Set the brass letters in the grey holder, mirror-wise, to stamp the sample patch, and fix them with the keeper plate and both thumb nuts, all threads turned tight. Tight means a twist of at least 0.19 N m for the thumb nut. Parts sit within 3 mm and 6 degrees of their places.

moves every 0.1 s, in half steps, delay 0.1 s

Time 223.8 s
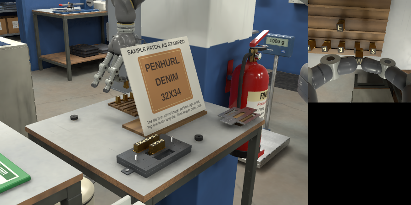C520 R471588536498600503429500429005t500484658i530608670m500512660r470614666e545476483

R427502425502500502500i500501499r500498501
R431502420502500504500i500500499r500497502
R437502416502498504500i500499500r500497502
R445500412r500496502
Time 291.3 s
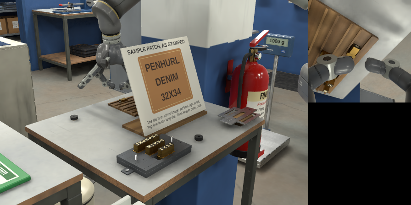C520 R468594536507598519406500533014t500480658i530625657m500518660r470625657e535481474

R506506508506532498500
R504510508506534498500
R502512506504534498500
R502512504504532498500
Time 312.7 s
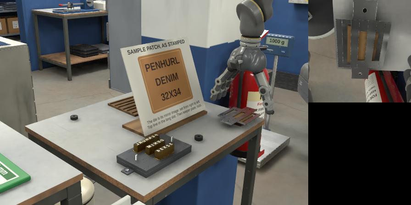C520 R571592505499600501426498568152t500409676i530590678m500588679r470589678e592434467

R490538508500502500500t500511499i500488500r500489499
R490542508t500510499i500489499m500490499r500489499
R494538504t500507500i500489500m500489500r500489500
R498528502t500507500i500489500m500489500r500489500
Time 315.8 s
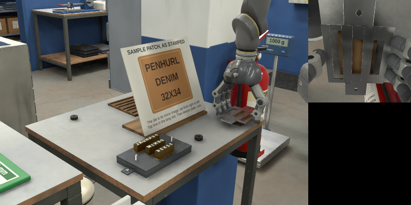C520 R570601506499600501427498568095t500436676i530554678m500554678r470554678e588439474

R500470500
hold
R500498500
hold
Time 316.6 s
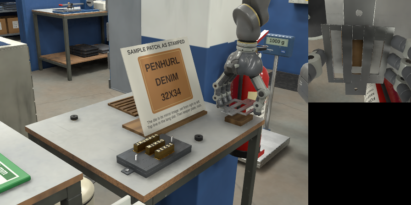C520 R569594506499600501426498567095t500436676i530554678m500554678r470554678e592434467

R479474481500470500500
R475482477500466500500
R475486477500464500500
R473490475500464500500
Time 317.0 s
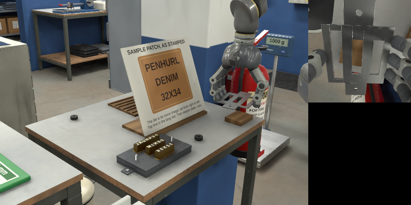C520 R565588502498600501412498548095t500436676i530554678m500554678r470554678e594432462

R471492475498462500500
R471494475498464500500
R473494475500464500500
R473494473500464500500
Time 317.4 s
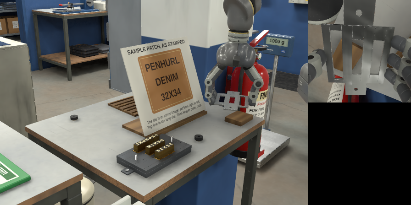C520 R559587496498600500402498521095t500436676i530554678m500554678r470554678e593431461

R473496475500466500500
R473496475500464500500
R473498473498464500500
R471498473498464502500
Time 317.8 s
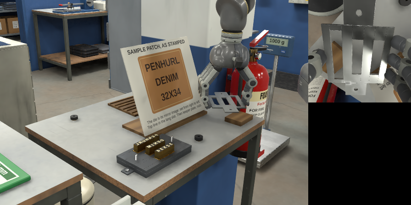C520 R552586490498600500400498493095t500436676i530554678m500554678r470554678e591431460

R471498475500464502500
R473498475500464500500
R473498473500464500500
R471498475500466500500
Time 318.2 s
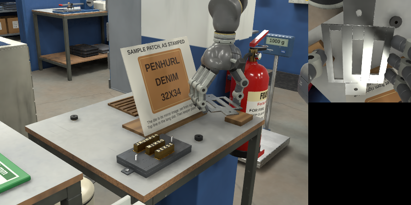C520 R546586485498600499406498465095t500436676i530554678m500554678r470554678e590432460

R471498475500466500500
R473498475500464500500
R473498473500464502500
R473498473498464502500
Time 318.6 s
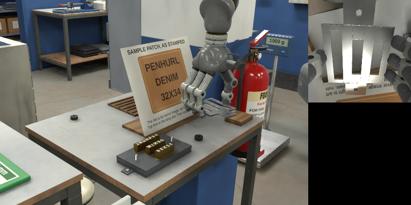C520 R540586479499600499420498440095t500436676i530554678m500554678r470554678e587432460

R473500475500464500500
R473500475500464500500
R471498475500464500500
R473498475500464500500
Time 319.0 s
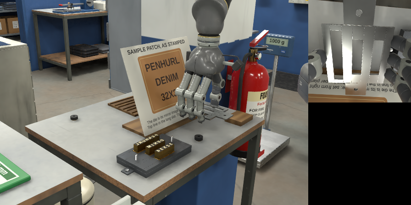C520 R533586473499600498440498420095t500436676i530554678m500554678r470554678e584434461

R473498473500464500500
R471498473500466500500
R471498475500466500500
R473500475498464502500
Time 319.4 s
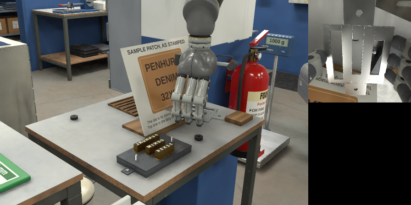C520 R527586467499600498464498407095t500436676i530554678m500554678r470554678e581435462

R473500475500464502500e489510514
R473498475500464500500e486510512
R473498473500464500500e484510509
R471500473500464500500e482512507
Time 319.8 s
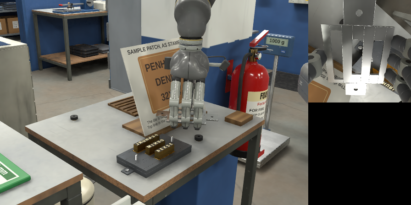C520 R521587462500600498492498400095t500436676i530554678m500554678r470554678e578437464

R471500475500464500500
R473500475500464500500
R473498473500464502500
R475500473500464500500
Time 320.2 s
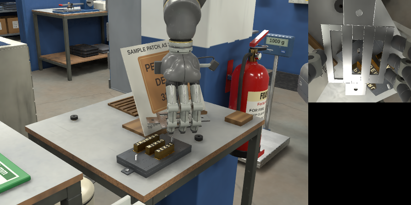C520 R514587456500600498521498402095t500436676i530554678m500554678r470554678e574440466

R471502475500466500500
R471502475498466500500
R473502475500464502500
R473504475500464502500
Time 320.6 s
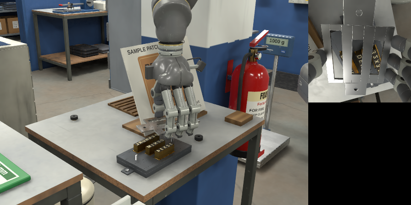C520 R508588450501600498547498412095t500436676i530554678m500554678r470554678e569443467

R475508473500464500500
R477516477500466500500
R481522483500470500500
R488526490500482500500
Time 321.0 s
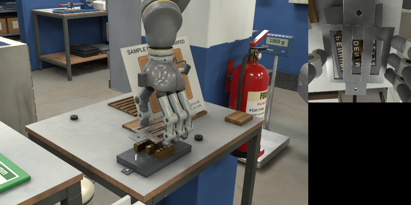C520 R503591445501600498569498428095t500436676i530554678m500554678r470554678e562448469

R496528496
R500516498500500502500
hold
hold
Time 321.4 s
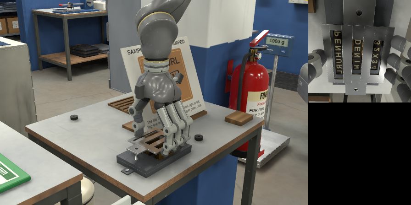C520 R502596444501600498573498432095t500436676i530554678m500554678r470554678e559450469

hold
R500500500
R500502500
R500506498
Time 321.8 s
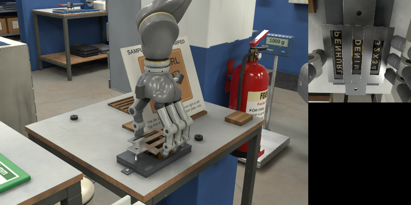C520 R502596444501600498573498431095t500436676i530554678m500554678r470554678e559450469

R500508498
R500508498
R500508500
R500508500500498500500
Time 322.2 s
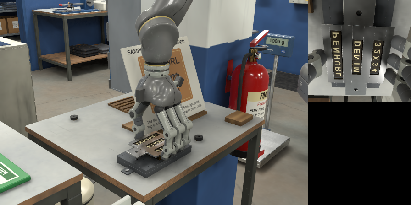C520 R502598444501600498573498431095t500436676i530554678m500554678r470554678e557452469

R500508500
R500508500
R500506500
R500506500
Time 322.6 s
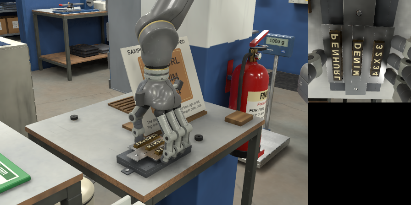C520 R502601444501600498573498432095t500436676i530554678m500554678r470554678e556453470

hold
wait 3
R500500500t500509501i500496500m500496500r500496500
Rt500500501i500499500m500499500r500499500
Rt500498500i500501500m500501500r500501500
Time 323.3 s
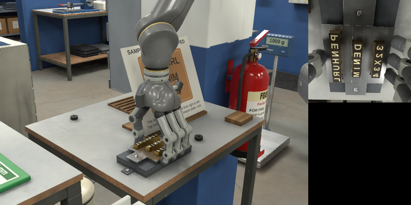C520 R502601444501600498573498432096t500436676i530555678m500555678r470555678e555453470

Rt500498500i500503500m500503500r500503500
Rt500497499i500504500m500505500r500505500
Rt500496500i500508500m500508500r500508500
Rt500498500
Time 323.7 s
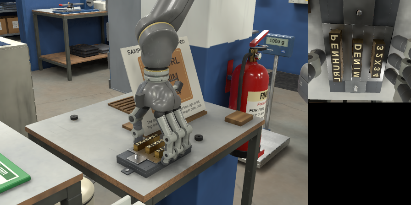C520 R502601444501600498573498432102t500433676i530558678m500558678r470558678e555453470

Rt500501501
hold
Rt500502500
R500494500t500502500
R500486500
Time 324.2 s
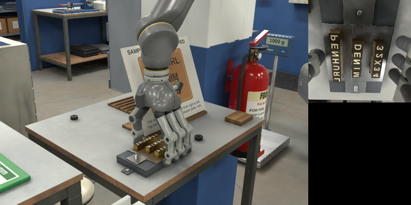C520 R502601444501600498573498432107t500433676i530563678m500563678r470563678e556453470

R502474500
R502464502
R500456502
R500452498
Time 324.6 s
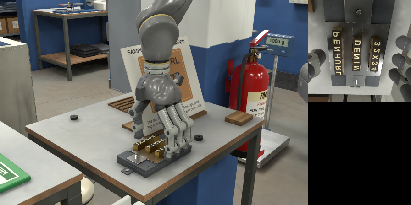C520 R502594444501600499573498432106t500434676i530563678m500563678r470563678e561449469

R500464500
R500484500
hold
hold
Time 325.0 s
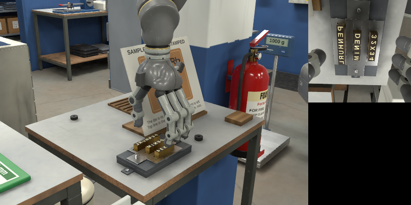C520 R502588444501600498573498432106t500434676i530563678m500563678r470563678e564446468

hold
Rt500499500i500504500m500502500r500504500
Rt500492502i500520499m500508501r500520499
Rt500482502i500536494m500518501r500536494
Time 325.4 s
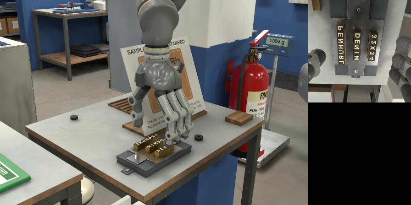C520 R502588444501600498573498432111t500432677i530570679m500566679r470570679e564446468

Rt500479501i500548484m500522500r500548484
Rt500482498i500541480m500518499r500540480
hold
Ri500510492r500510492
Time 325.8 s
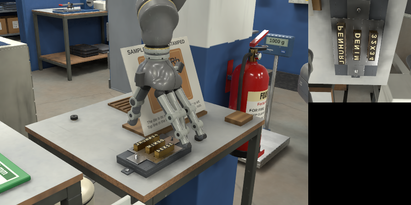C520 R502588444501600498573498432152t500410677i530621660m500590678r470621660e564446468

hold
hold
R506496506t500509500m500491500
R514492511t500512500m500488500
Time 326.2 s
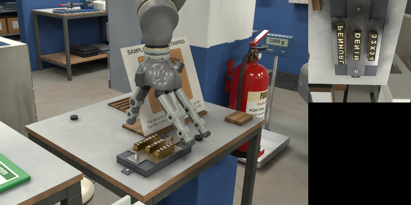C520 R502588444501600498573498432152t500410676i530625657m500588679r470625657e564446468

R521494515t500511499m500490499
R523500519t500509499m500490499
R525504521500498500500t500508500m500489500
R527504523t500507500m500488500
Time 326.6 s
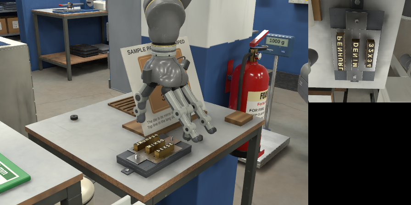C520 R507588448501600498574498432126t500424676i530625657m500572678r470625657e568444469

R529504525502498500500t500506500m500488500
R531504525t500507500m500489500
R531502525500498500500t500507500m500488500
R533500527t500508500m500488500
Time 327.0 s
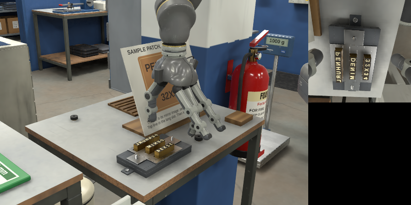C520 R514588454501600499575499433104t500431676i530625657m500558678r470625657e573442470

R533502527t500509500m500488500
R531504525500498500500t500509500m500488494
R531504525t500509500m500488488
R531506525502498500500t500509500m500488484
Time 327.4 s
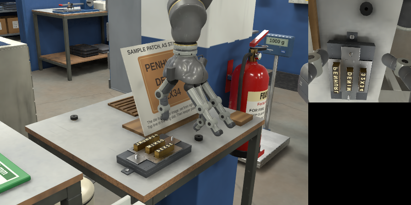C520 R521589459501600499575499434077t500441676i530625657m500541672r470625657e579440471

R531508525t500510500m500490488
R529510523t500509498m500490494
R527512523500500500500t500511491m500490498
R525514521500498500500t500512486m500494499
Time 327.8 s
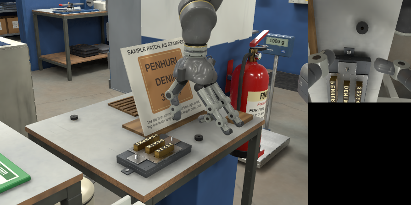C520 R528591465500600499576499435052t500453674i530625657m500528660r470625657e582440472

R521514517t500512484m500496499
R519516515t500511489m500498500
R514520511t500508495
R512520508502498500500t500506499
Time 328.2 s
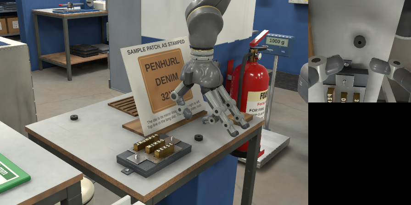C520 R532595468501600499576499436033t500467657i530625657m500524660r470625657e582441475

R508520506t500505501
R504520504t500505501
R500520502
R500518502
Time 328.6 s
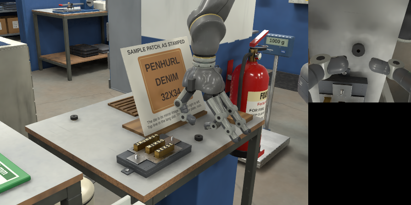C520 R533600469500600500577500436028t500473658i530625657m500524660r470625657e578443476

R500514500
R502512500
R502512500
R500510500
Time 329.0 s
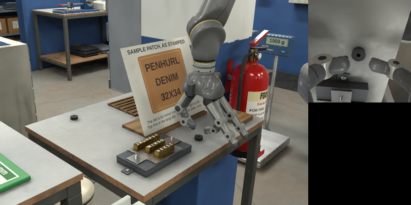C520 R533603469501600500577500436027t500474658i530625657m500524660r470625657e575445477

hold
hold
hold
R500510498
R500520498
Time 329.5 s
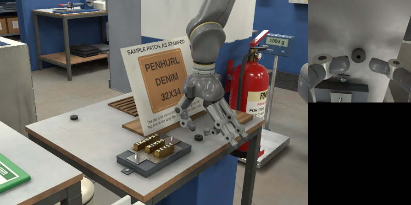C520 R533604469500600500577500436027t500474658i530625657m500524660r470625657e574446477

R500518498
R500512500
R500506500
R500502500
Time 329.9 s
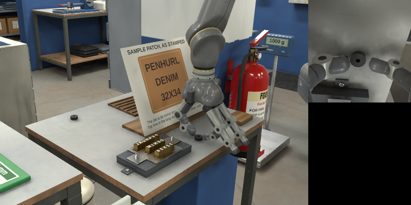C520 R533607469501600500577500436027t500474658i530625657m500524660r470625657e571448477

hold
hold
Rt500503500m500496500
Rm500495500
Rt500504500m500495500
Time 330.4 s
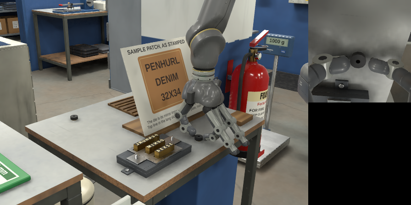C520 R533608469500600500577500436022t500475658i530625657m500521660r470625657e571448477

Rt500504500m500495500
Rt500504500m500495500
Rt500499499m500499499
Rt500500498i500498502m500498498r500498502
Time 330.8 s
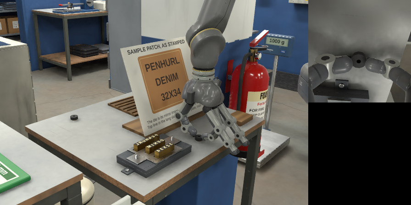C520 R533607469500600500577500436017t500477659i530625657m500518661r470625657e571448477

Rt500501498i500496503m500496498r500496503
Rt500502499i500496504m500497499r500496504
Ri500497503
Ri500495504r500495504
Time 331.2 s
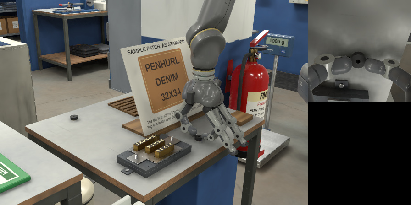C520 R533607469500600500577500436017t500477658i530621660m500517660r470621661e571448477

Ri500498502r500497503
hold
R500492500r500498501
R500482500r500499500
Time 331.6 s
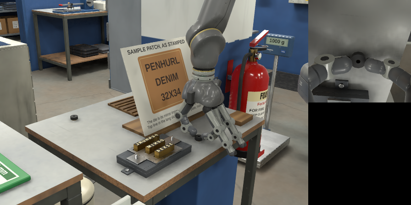C520 R533607469500600500577500436017t500477658i530617663m500517660r470617664e572447477

R500468500
R500458500r500499501
R500456500
R502462500
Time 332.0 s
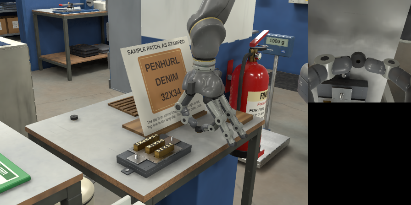C520 R533598469500600501577500436017t500477658i530618663m500517660r470616664e579442475

R500478500
hold
hold
hold
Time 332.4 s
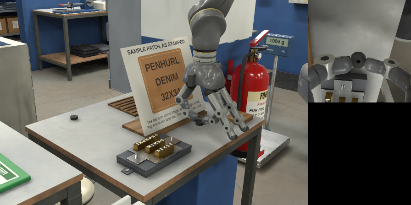C520 R533596469500600500577500436017t500477658i530618663m500517660r470615665e582441474

R494486494498498500500
R482476487500494500500
R463482477500488500500
R445494466500484500500
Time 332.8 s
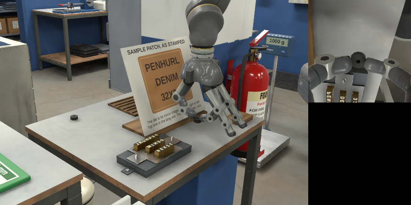C520 R529592466500600500580500440017t500477658i530618663m500517660r470615665e582440473

R437498462500484498500e460522509
R441502460500484498500
R451508468500486500500
R463516477500488500500
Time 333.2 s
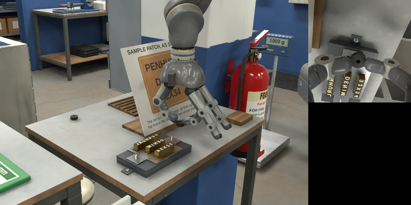C520 R516593458502600500587499450017t500477658i530618663m500517660r470615665e573445474

R480522487
R494524494
R500514500
R502504500
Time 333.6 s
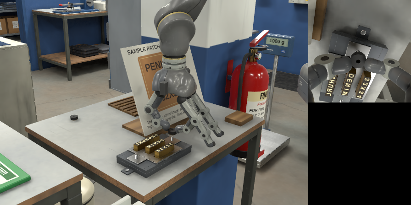C520 R513597457502600500588498453017t500477658i530618663m500517660r470615665e567449475

hold
R500500500
hold
R500502500
R500506500
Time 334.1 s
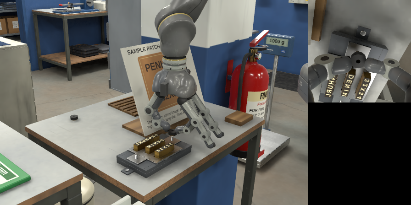C520 R513597457502600500588499453017t500477658i530618663m500517660r470615665e567449475

R500508500
R500508500
R500508500
R500508500
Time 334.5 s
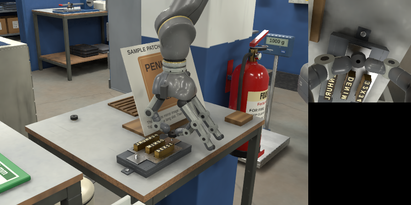C520 R513599457502600500588499453017t500477658i530618663m500517660r470615665e566450476

R500508500
R500506500
hold
hold
Rt500501500m500499500
